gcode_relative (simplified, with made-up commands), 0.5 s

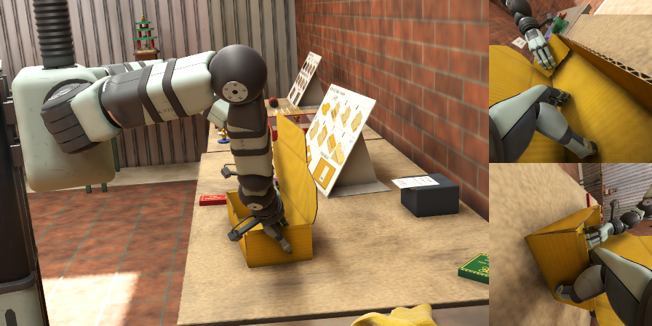R 459 -127 37, 47 -5 -88, 13 99 1, 34, tips 13 19 104, 18 66 106, 3 65 105, -10 62 102. L 489 85 12, 3 -4 -100, 3 100 -4, 81, tips 12 11 101, 18 -89 104, 3 -90 106, -10 -90 102. Base. Camera 56 -1273 537, 26 93 -25, 95 -29 -7

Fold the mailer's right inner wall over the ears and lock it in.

T1 G91 G1 X3.0 Y-7.0 Z0.6 A-0.7 B-5.6 C0.1 S8.3
T1 M100 (thumb) 0.3 10.0 -2.4
T1 M100 (index) -0.4 -9.0 -1.9
T1 M100 (middle) 0.0 -6.2 -0.8
T1 M100 (ring) 0.0 -3.9 0.3
T2 G91 G1 X0.0 Y0.0 Z0.0 A0.0 B0.0 C0.0 S73.3
T2 M100 (thumb) -0.1 -1.2 0.6
